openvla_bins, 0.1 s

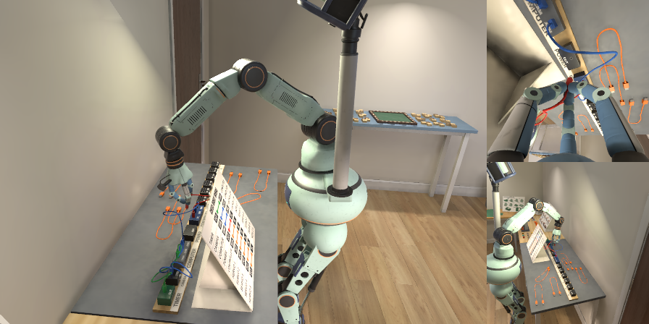R -209 139 1322, 17 86 48, -49 -35 80, 4, tips 0 -11 147, 8 4 146, -7 6 147. Base. Camera 843, 4 -91 -41

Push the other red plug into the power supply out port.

128 141 133 128 127 126 0 128 128 128 128 128 128 128 128 128 128 128 128
